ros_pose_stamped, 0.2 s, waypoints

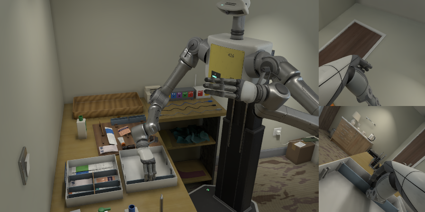R 612 17 39, 17 29 -94, 31 89 33, 13, tips 16 36 134, 25 65 136, 7 66 135, -12 66 131. L 592 327 609, 54 -84 -2, -79 -50 -35, 104, tips 9 10 133, 25 -112 135, 7 -113 135, -11 -113 131. Base. Camera 1276 918 930, -57 -71 -41, -79 62 1
right_pose: {position: {x: 0.6122, y: 0.0167, z: 0.0392}, orientation: {x: 0.169, y: 0.971, z: 0.160, w: 0.060}}
right_gripper: {position: 0.0132}
right_thumb: {thumb_x: 0.0162, thumb_y: 0.0359, thumb_z: 0.1340}
right_index: {index_x: 0.0254, index_y: 0.0649, index_z: 0.1357}
right_middle: {middle_x: 0.0069, middle_y: 0.0657, middle_z: 0.1351}
right_ring: {ring_x: -0.0115, ring_y: 0.0656, ring_z: 0.1310}
left_pose: {position: {x: 0.5921, y: 0.3273, z: 0.6093}, orientation: {x: 0.553, y: -0.449, z: 0.666, w: 0.222}}
left_gripper: {position: 0.1037}
left_thumb: {thumb_x: 0.0088, thumb_y: 0.0099, thumb_z: 0.1331}
left_index: {index_x: 0.0249, index_y: -0.1125, index_z: 0.1348}
left_middle: {middle_x: 0.0065, middle_y: -0.1125, middle_z: 0.1353}
left_ring: {ring_x: -0.0114, ring_y: -0.1132, ring_z: 0.1313}
base: {forward: 0.0000, left: 0.0000, turn_left: 0.000}

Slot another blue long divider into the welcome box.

right_pose: {position: {x: 0.6072, y: 0.0040, z: 0.0742}, orientation: {x: 0.169, y: 0.971, z: 0.161, w: 0.060}}
right_gripper: {position: 0.0128}
right_thumb: {thumb_x: 0.0160, thumb_y: 0.0357, thumb_z: 0.1339}
right_index: {index_x: 0.0253, index_y: 0.0644, index_z: 0.1356}
right_middle: {middle_x: 0.0070, middle_y: 0.0656, middle_z: 0.1359}
right_ring: {ring_x: -0.0115, ring_y: 0.0650, ring_z: 0.1312}
left_pose: {position: {x: 0.5919, y: 0.3273, z: 0.6094}, orientation: {x: 0.553, y: -0.449, z: 0.665, w: 0.222}}
base: {forward: -0.0001, left: 0.0002, turn_left: 0.000}
